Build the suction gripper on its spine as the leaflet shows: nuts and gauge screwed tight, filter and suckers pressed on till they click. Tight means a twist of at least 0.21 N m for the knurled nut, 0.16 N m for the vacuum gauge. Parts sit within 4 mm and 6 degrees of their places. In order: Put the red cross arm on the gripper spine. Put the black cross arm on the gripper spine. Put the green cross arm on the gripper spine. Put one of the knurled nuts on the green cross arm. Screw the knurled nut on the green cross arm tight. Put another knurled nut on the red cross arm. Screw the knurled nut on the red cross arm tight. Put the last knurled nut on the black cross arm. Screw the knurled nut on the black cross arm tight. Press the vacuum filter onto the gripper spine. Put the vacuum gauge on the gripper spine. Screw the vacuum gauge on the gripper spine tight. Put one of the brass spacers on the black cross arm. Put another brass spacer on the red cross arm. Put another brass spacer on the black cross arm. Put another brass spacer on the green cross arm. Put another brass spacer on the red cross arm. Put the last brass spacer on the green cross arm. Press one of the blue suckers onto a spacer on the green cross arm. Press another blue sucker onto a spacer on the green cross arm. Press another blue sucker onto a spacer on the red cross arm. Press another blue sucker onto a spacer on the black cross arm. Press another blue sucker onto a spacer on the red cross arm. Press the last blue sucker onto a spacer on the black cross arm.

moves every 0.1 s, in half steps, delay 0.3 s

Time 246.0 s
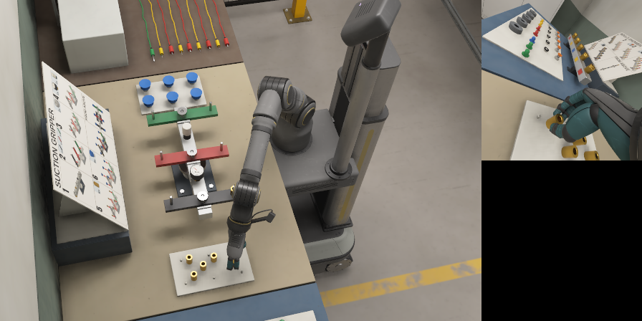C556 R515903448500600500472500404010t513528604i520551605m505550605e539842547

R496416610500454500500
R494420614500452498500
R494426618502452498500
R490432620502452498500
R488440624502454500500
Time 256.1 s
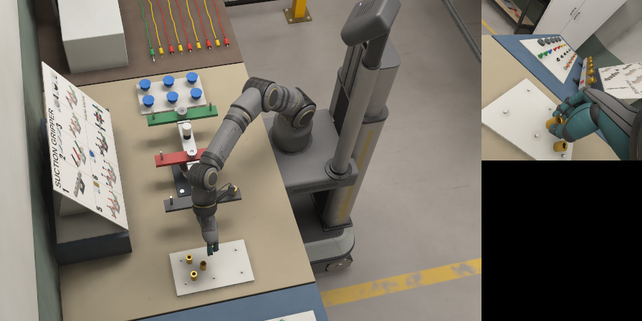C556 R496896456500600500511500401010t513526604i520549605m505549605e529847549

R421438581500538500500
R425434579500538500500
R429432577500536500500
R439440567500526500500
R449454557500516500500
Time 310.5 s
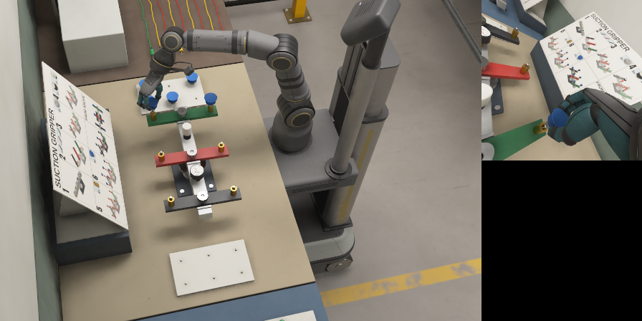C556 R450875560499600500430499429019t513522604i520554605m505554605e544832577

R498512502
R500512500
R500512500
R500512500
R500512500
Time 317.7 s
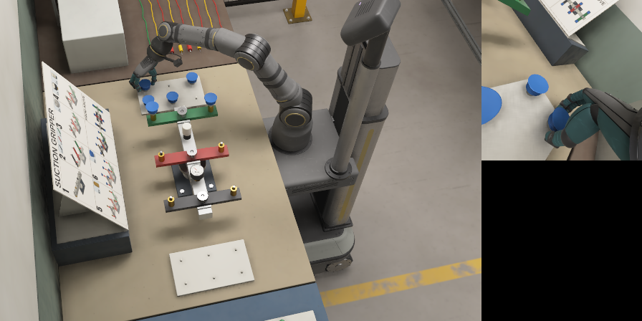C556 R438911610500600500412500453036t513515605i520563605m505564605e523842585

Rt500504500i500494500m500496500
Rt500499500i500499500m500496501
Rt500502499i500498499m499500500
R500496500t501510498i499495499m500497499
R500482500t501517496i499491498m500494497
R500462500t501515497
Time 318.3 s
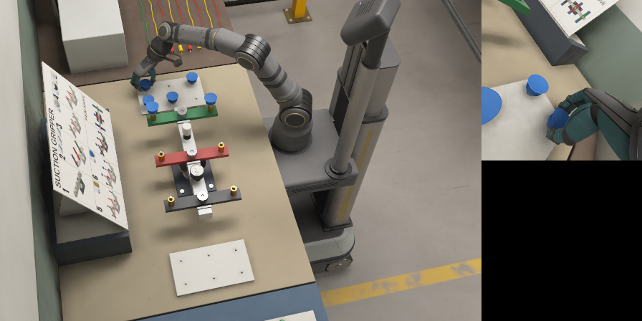C556 R438911610500600500412500453027t513518605i520557606m506558605e523842585

R500430496i499491498m500493498
R500406490500502500500t501514497
R501392468500506500500t501514496i499491497m499493498
R503394444500510500500t501515496
R503404418500512500500
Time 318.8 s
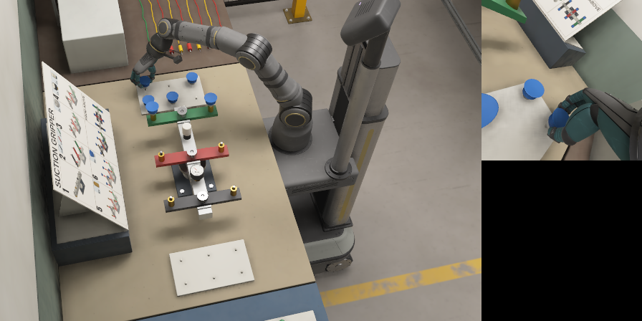C556 R438903609500600500412500453023t513521604i520556606m506557605e526841585

R502412404500512500500t502516495i499491497m500493497
R504422396500512500500t502518495i498490498m500492497
R506428392500512500500t502518494i498490497
R508436390500512500500
R510442386498512500500
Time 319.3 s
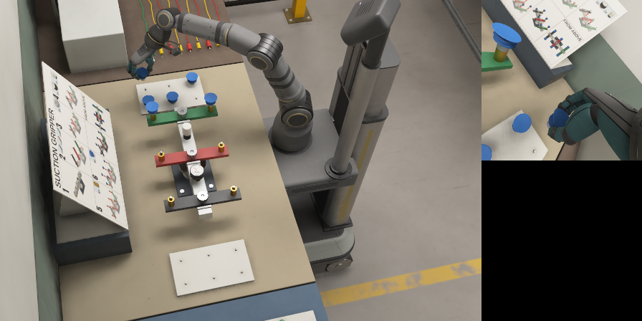C556 R438883597500600500409500459021t512522604i520555605m505556605e533836580

R516450382498512500500
R522460380498512500500
R530472377500512500500
R534484377500512500500
R542496377500512498500
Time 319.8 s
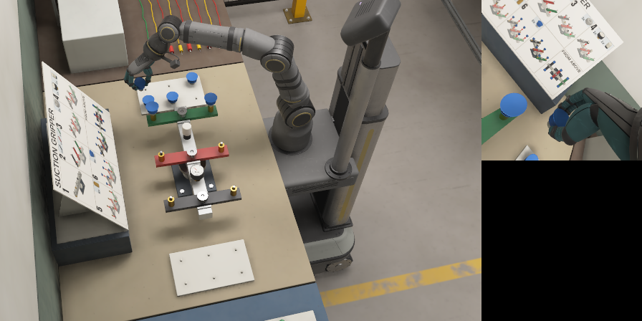C556 R440870573500600500405500467019t513523604i520555605m505556605e541833575

R546508381500512500500
R550518383500512500500
R550522385498510500500
R546524395
R542524409
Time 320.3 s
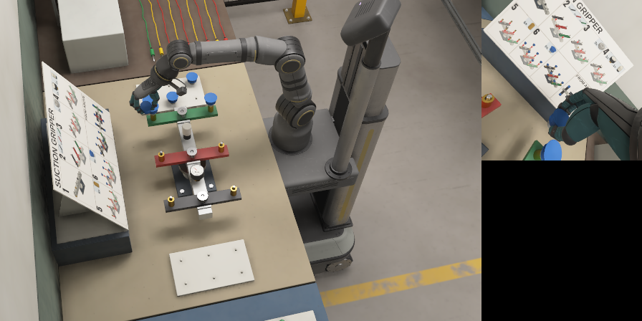C556 R448867546500600500403500476019t513524604i520555605m505556605e548831573

R531524435
R519522460
R506518482
R502514494
R500510500
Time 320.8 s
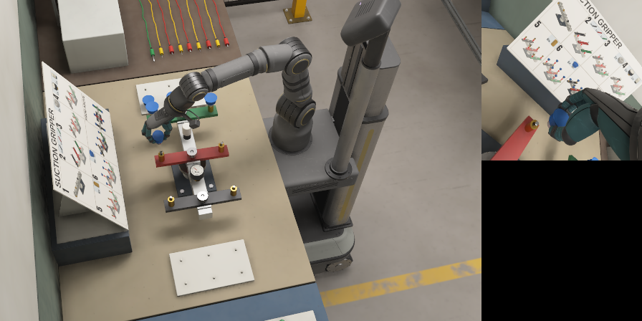C556 R458872525500600499402500480019t513524604i520555605m505556605e551831572

R500508502
hold
hold
hold
hold
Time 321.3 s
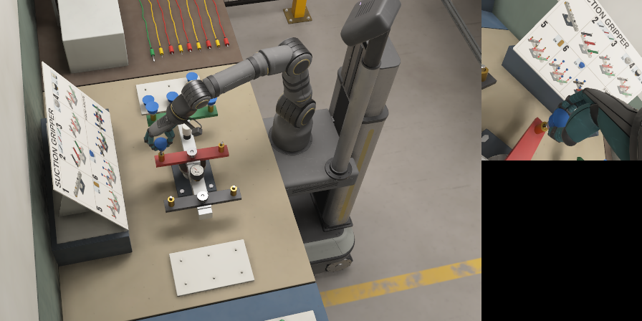C556 R459875522500600499402500480022t512522604i520555605m505557605e551831571

hold
R498500502
R496504500500502502500
R496506500500502504500
R496510498
R498510500498500502500
R498512500
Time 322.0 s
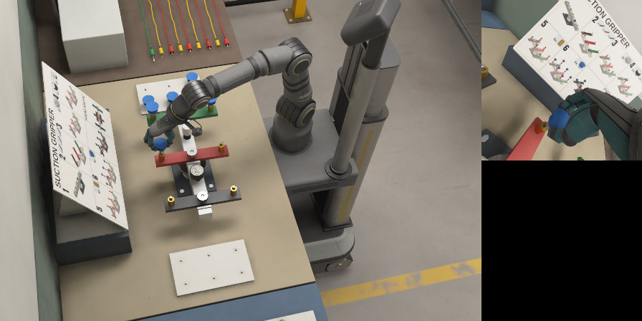C556 R459875522500600499402500481023t512521604i520556605m505557605e551831571

R498512502
R498512502t503520495m500490496
R498512502
R498514500
R498508500
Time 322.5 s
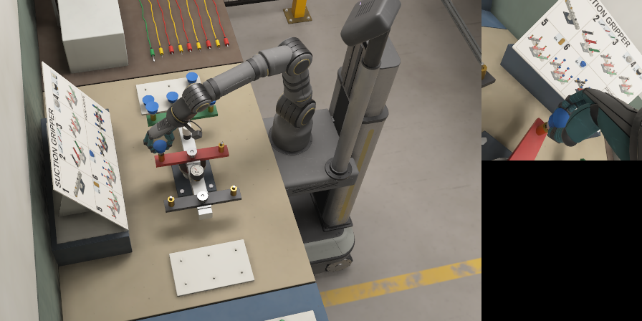C556 R459878522498600498402498481023t512521604i520556605m505557605e552831572

hold
R498502502
hold
hold
R498508500t502523493i498488497m500490496
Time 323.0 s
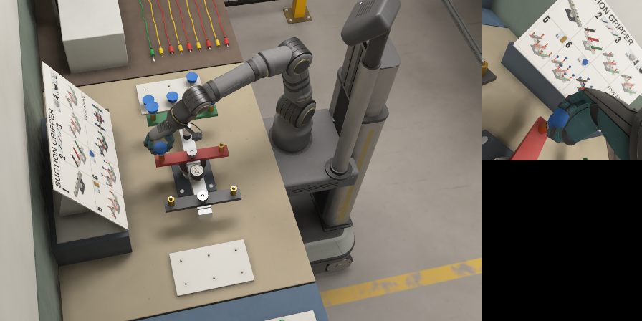C556 R459880522498600499402498481024t513520605i520556605m505557605e551831571

R498512500t502524492i498487496m500489495
R498518500
R498522502
R498524502
hold
R498514500m500490497
R498506500
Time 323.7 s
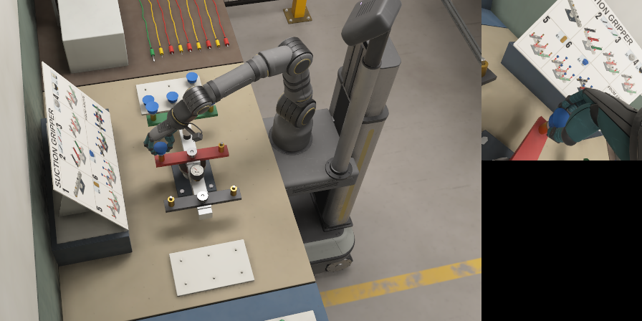C556 R459880522497600498402497481023t513520604i520556605m505557604e551831572

R498500500
R498494500
hold
hold
hold
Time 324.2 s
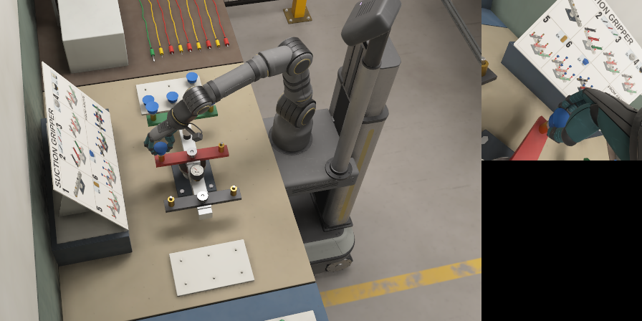C556 R459880522498600498402498481023t513520604i520556605m505557605e552831572

Rt502519494i499491497m500492497
R498498500t500507499i500497499m500497499
Rt500499500i500501500m500501500
Rt500499500i500501500m500501500
Rt500499500i499502500m500502500
R498500502t500499500i500503500m500502500
Rt500495500i500507500m500506500
Rt500490499i500511500m500510500
Rt500493500m501508500
Ri500505500
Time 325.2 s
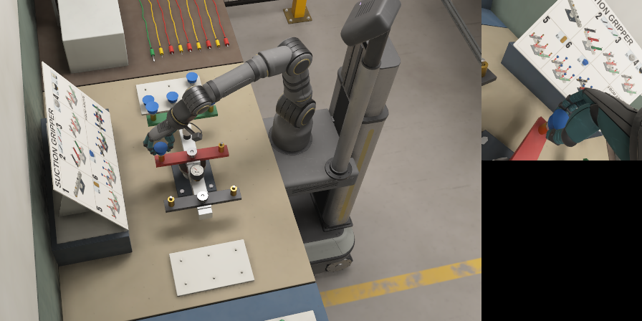C556 R459880522498600498402498481030t513517605i520559605m505560605e551831572

hold
hold
Rt500501500
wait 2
R500484502
R500464502
R496444510500504500500
R492440522500508500500t500498500i500502500m500502500
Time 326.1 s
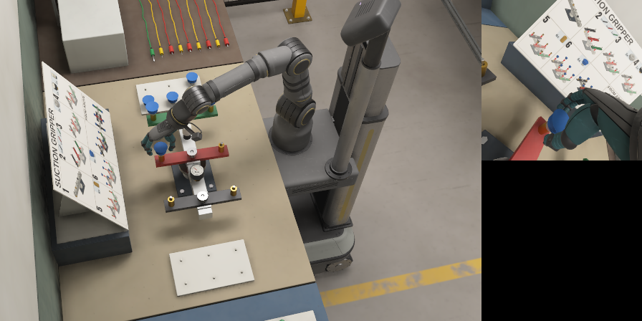C556 R458880522498600499402498481046t512510605i520569605m506569605e551831572

R483448554502514500500
R474464590502516498500
R466482621502520498500
R464494633500520498500
R464504637500520498500
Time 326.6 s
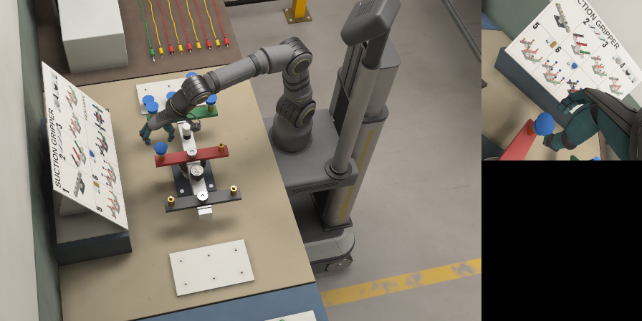C556 R457870525498600499401498485049t512509605i520570605m506570605e552831572

R464510637500520498500
R466518637502522498500
R468524637502522498500
R470530635502516500500
R472538633500510500500
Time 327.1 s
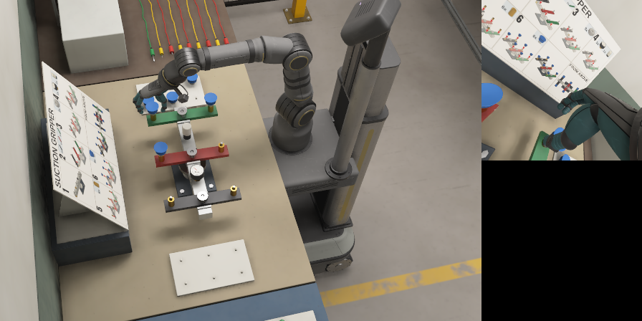C556 R449869556499600499400499501050t512508605i520570605m506571605e552831576

R476556624
R478576612
R483598580
R491616546e472508490
R496612520
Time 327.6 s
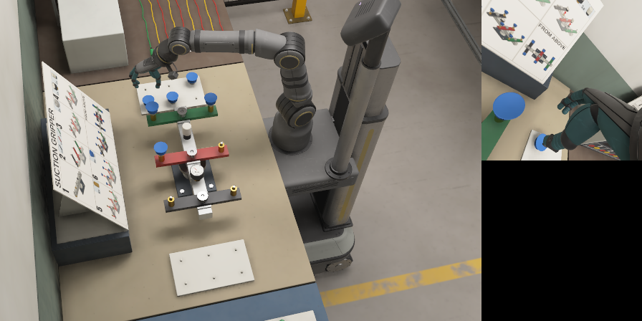C556 R444876581500600500401500510050t512508605i520570605m506571605e548831577

R500594506
R500562502
R500538500
R498518498
R498508500
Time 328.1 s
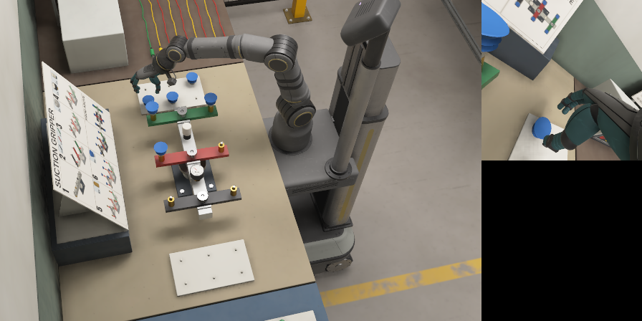C556 R442898592500600500401500510050t512508605i520570605m506571605e543833576

R498504500
hold
hold
R500500500
hold
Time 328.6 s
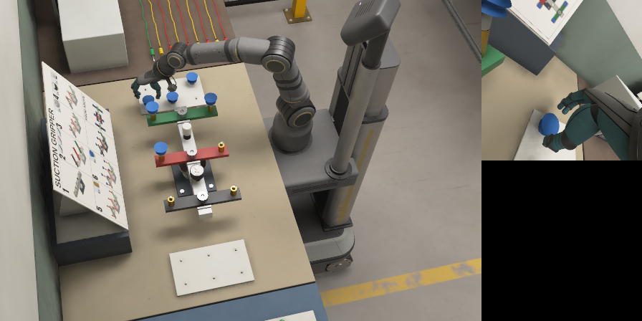C556 R442903592500600500401500511050t512508605i520570605m506571605e541833575

hold
R500512500
R500526500t500502500i500499500m500498500
R500538502t500505500i500495500m500495500
R500538502
R500528502t500505500i500495500m500495500
Rt500504500i500495500m500495500
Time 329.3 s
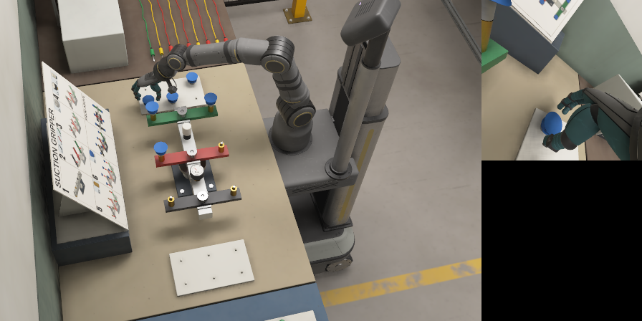C556 R442906592500600500401500510048t512509605i520570605m506570605e541833575

Rt500504500i500495500m500495500
R498500500t500504500i500495500m500495500
Rt500504500i500494500m500495500
Rt500504500i500494500m500495500
Rt500505500i500494500m500495500
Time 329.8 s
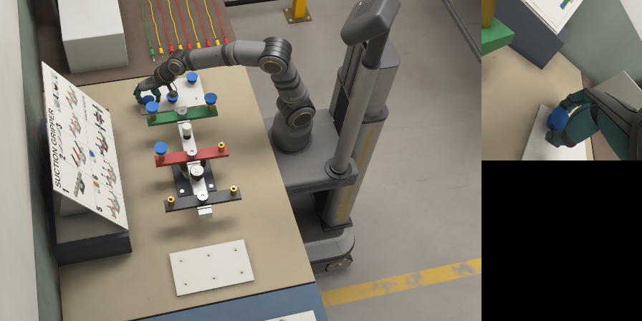C556 R442910592500600500401500510033t513516605i520562605m506562605e539834575

Rt500503500i500498500m500499500
Rt501510497i499495498m500496498
Rt502518495i498491497m499493497
R500486500500498500500t502520494i498489497m499491496
R500464500500494500500i498488497m499490497
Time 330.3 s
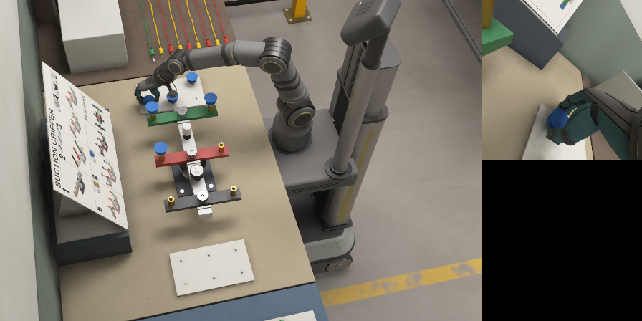C556 R442910592500600500401500510026t512518605i521557606m506558606e539834575

R500430500500486500500m500490497
R500400500500478500500m500491497
R500378496500472500500t501518495i499490497
R504368490500470500500
R511376468500468500500
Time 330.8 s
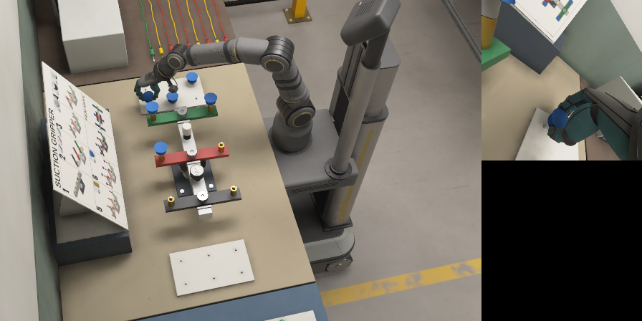C556 R442903592500600500400500506021t513522604i519555605m505555605e540833576

R521388440500468500500
R528408413500468500500
R534424397500468498500
R538438389500468498500
R542448383500468498500
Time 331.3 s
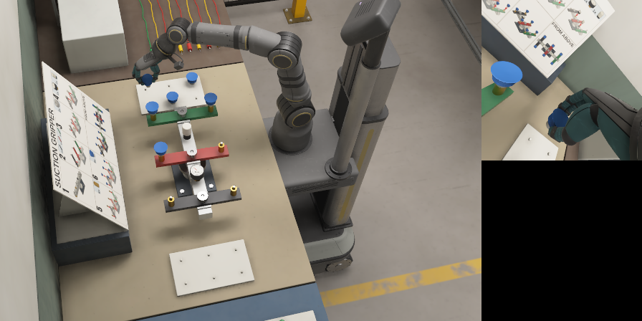C556 R444877585499600500401499483020t512523604i520555605m505555605e546832578

R542458379498468500500
R540464375498468500500
R538472373498466500500
R536480371500466498500
R534488369500468498500
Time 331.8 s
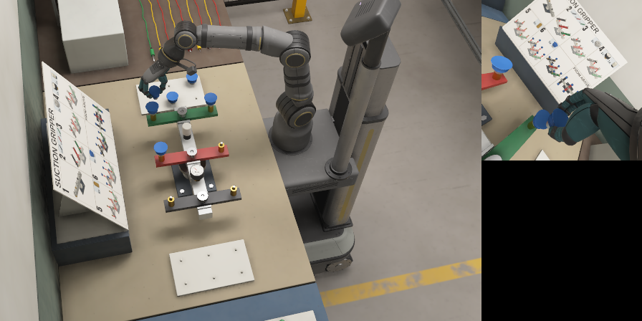C556 R453865561500600500408500460020t512523604i520555605m505555605e552831578

R532496369500468500500
R528504369498468500500
R526512370498468500500
R522522370498476500500
R520528370500486500500
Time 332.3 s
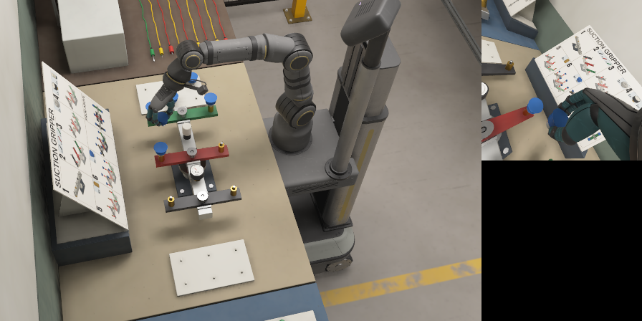C556 R461861533500600501421500439020t512523604i520555605m505555605e552831576

R518532370
R518532370
R516532378498500500500
R514530390
R511528418
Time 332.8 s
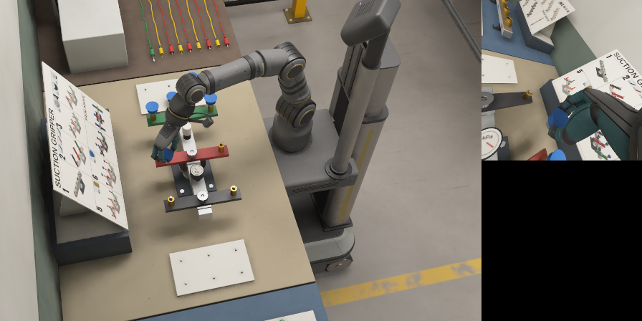C556 R465866504500600501430501429020t512523604i520555605m505555605e547832568

R507524448
R504520476
R500514492
R500510500
R498506502
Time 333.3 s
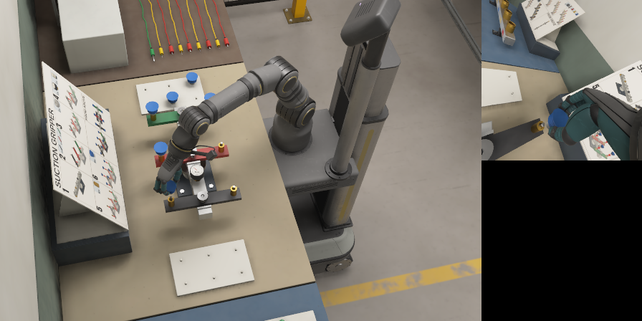C556 R468873485500600500430500429020t512522604i520555605m505555605e541836558

R500504502
hold
hold
hold
hold
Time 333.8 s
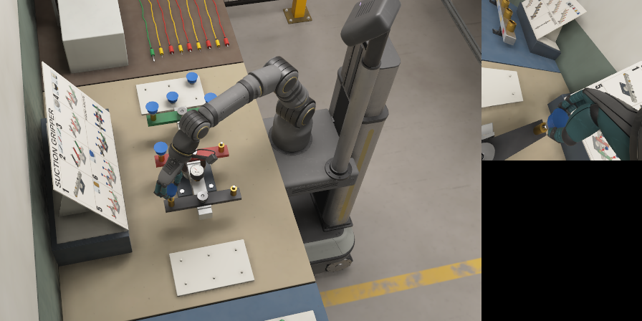C556 R468875484500600500430500429022t512521604i520556605m505556605e541836558

hold
R498498504
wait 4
R500502502498500502500
R500506502496500504500
R500508502494500504500
R500510502
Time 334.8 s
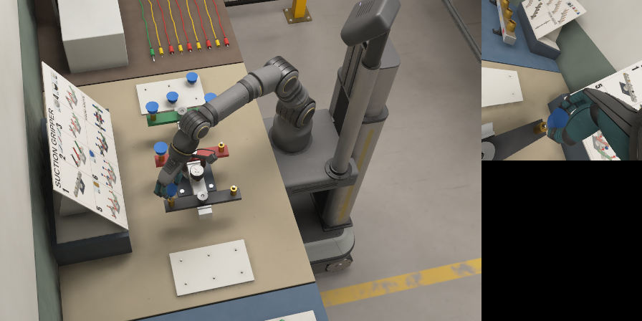C556 R468875484500600500430500429023t512520604i520556605m505556605e542836558

R500510502
R500512502
R498512502
R498512502
R498512502
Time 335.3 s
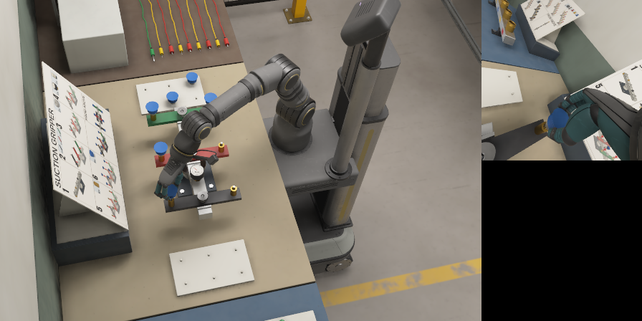C556 R468877484498600497430497429024t512520604i520556605m505556605e543835560

R500510502
hold
hold
hold
R498506502
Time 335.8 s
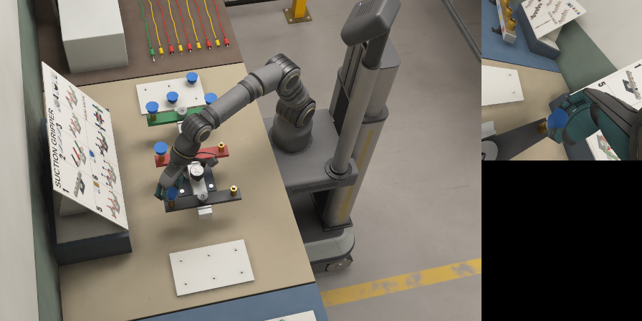C556 R468879484498600497430497429024t512520604i520556605m505556605e543835560

R498512502t503523493i498487496m500489496
R498518502500500500500t503523492m500489495
R498522502
R498524502
hold
R498514502
R498506502
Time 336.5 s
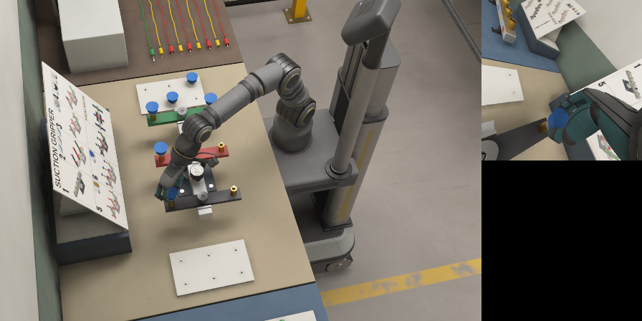C556 R468880484497600496430495429023t512521604i520556605m505556604e543835560

R498500502
R498494502
R498494502500500500500
R498494502
hold
